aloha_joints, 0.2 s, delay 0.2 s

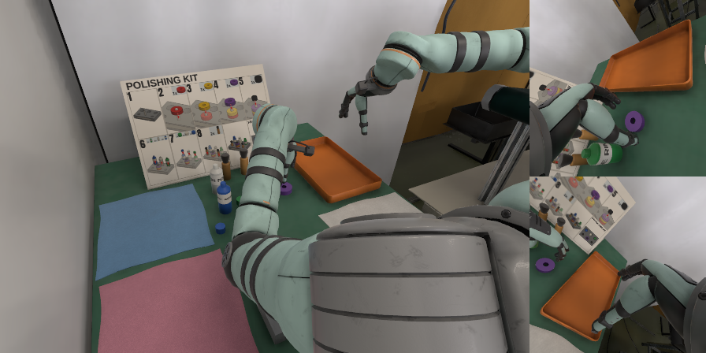R joints 96 45 -77 96 -147 90 -130, 576 -62 210, 0 0 -100, 100 0 0, 81, tips 13 -10 103, 18 89 104, 3 90 105. L joints 49 15 -14 83 60 -96 25, 600 93 82, -1 0 -100, -83 56 1, 60, tips 12 -3 105, 18 -75 105, 3 -75 106. Torso joints 240. Base. Camera -11 349 532, 78 -25 -58, -30 -95 0
[0.852, 0.263, -0.247, 1.448, 1.045, -1.678, 0.428, 0.75, 0.012, -0.003, 0.105, 0.018, -0.075, 0.105, 0.003, -0.075, 0.106, 1.673, 0.787, -1.348, 1.678, -2.558, 1.569, -2.266, 1.00, 0.013, -0.010, 0.103, 0.018, 0.089, 0.104, 0.003, 0.090, 0.105, 0.240, 0.000, 0.000, 0.000]

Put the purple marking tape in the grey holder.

[0.868, 0.239, -0.268, 1.325, 0.937, -1.534, 0.391, 0.74, 0.012, -0.003, 0.105, 0.018, -0.076, 0.105, 0.003, -0.075, 0.106, 1.673, 0.788, -1.348, 1.678, -2.558, 1.569, -2.266, 1.00, 0.013, -0.010, 0.103, 0.018, 0.089, 0.104, 0.003, 0.090, 0.105, 0.240, 0.000, 0.000, 0.000]
